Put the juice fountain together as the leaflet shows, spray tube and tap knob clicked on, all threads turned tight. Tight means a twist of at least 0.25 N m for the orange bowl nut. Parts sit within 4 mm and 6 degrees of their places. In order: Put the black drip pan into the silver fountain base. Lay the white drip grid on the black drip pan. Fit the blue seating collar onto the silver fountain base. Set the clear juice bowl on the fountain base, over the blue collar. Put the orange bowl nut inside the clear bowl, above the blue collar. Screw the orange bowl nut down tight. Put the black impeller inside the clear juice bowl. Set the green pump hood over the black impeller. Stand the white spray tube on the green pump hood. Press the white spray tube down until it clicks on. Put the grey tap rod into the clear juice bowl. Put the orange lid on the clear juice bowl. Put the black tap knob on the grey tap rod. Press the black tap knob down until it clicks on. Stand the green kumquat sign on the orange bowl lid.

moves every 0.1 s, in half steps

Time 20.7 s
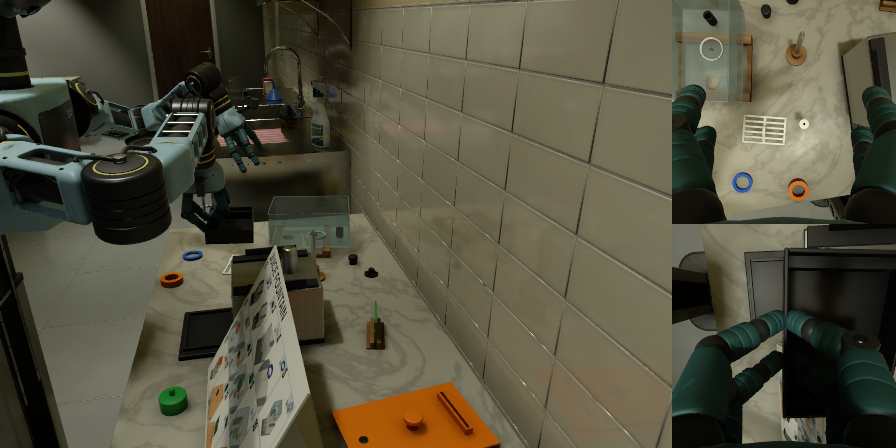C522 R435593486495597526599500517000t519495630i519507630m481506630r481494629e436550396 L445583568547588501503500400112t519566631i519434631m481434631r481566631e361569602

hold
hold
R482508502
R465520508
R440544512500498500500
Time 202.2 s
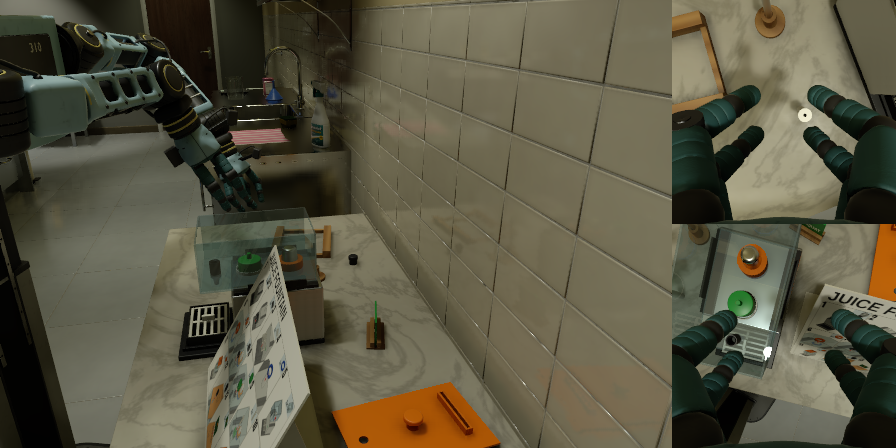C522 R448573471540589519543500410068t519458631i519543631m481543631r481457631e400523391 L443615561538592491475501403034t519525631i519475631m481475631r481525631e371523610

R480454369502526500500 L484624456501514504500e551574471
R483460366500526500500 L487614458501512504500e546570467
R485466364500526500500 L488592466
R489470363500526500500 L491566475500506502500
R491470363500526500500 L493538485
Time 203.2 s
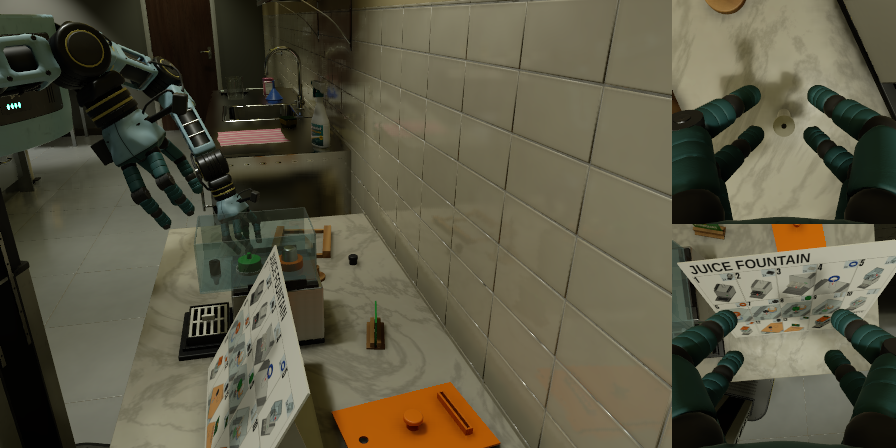C522 R444559416546589506510501401068t519458631i519543631m481543631r481457631e365516361 L440637553535593488468500405034t519525631i519475631m481475631r481525631e380538603

R476460415498512498500
R476466444500508500500
R482480471
R489490488
hold
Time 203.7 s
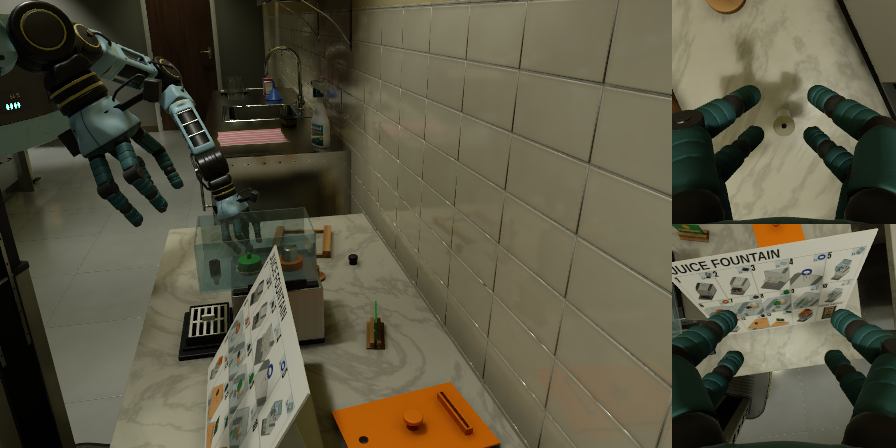C522 R441554406546588503506501400068t519458631i519543631m481543631r481457631e355515358 L440636553535593488468500405034t519525631i519475631m481475631r481525631e380538603

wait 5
L498500502
hold
L498500502
hold
hold
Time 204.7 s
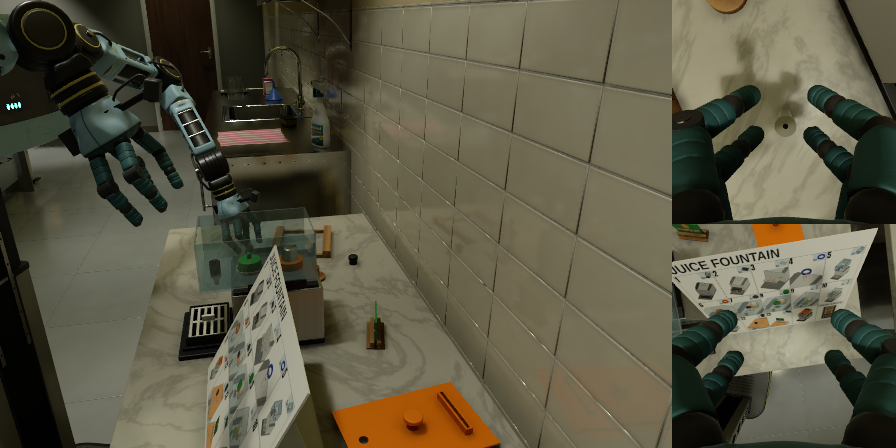C522 R441554406546589503506501400068t519458631i519543631m481543631r481457631e355515358 L440637553535593488468500405034t519525631i519475631m481475631r481525631e380538603

L496514501
L496532501
L496548499
L496554499
L496550499
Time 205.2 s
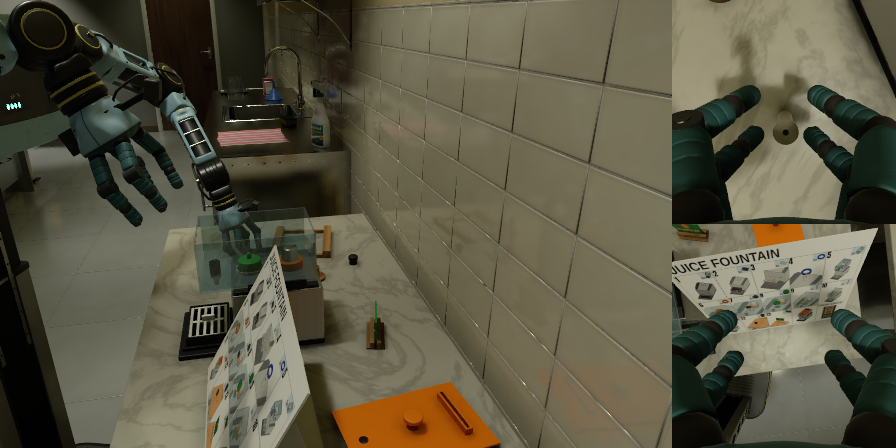C522 R441554406546589503506501400068t519458631i519543631m481543631r481457631e355515358 L440644553535593488468500405034t519525631i519475631m481475631r481525631e381542601

L498542500
L498526500
L498512500
hold
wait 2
Lm500510501r500491502
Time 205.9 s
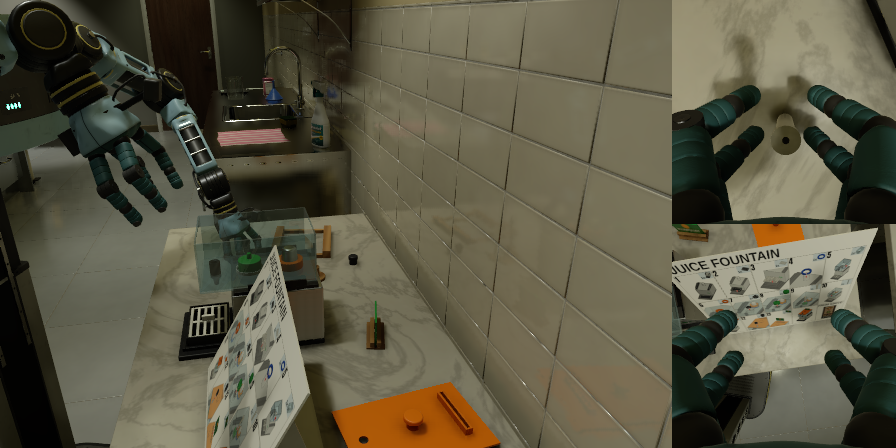C522 R441554406546589503506501400068t519458631i519543631m481543631r481457631e355515358 L440649553535593488468500405034t519525631i519475631m481475631r481525631e382545599

Lm500512500r500488500
Lm500513499r500487499
Lm500514497r500486497
Lm500515496r500485496
Lm500515495r500485495
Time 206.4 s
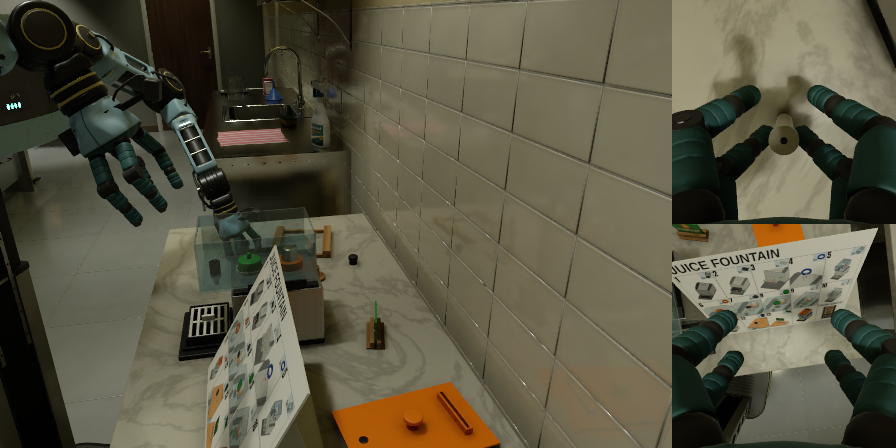C522 R441554406546589503506501400068t519458631i519543631m481543631r481457631e355515358 L440649553535593488468500405034t519525631i519475631m481485632r481515632e382545599

Lm500515495r500485495
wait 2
L498482500
L498460498
L497428497
L497402495
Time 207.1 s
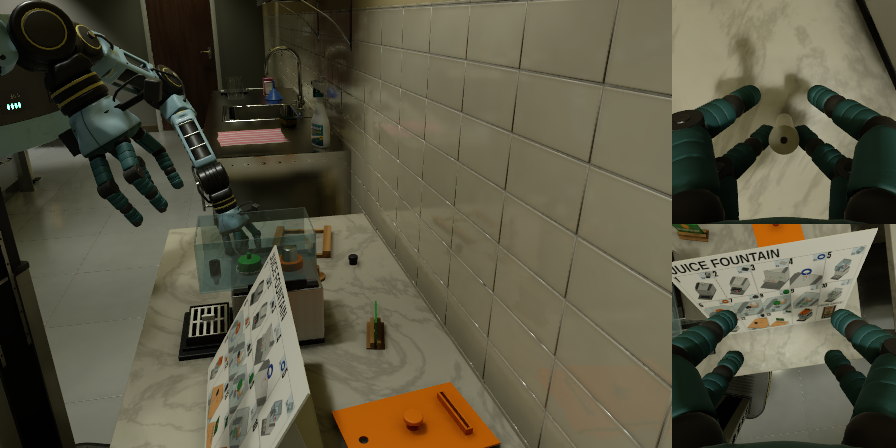C522 R441554406546589503506501400068t519458631i519543631m481543631r481457631e355515358 L440645553535593488468500405034t519525631i519475631m481485632r481515632e381542601

L496382489500500498500
L496370482
L498366474
L501364467
L506368460
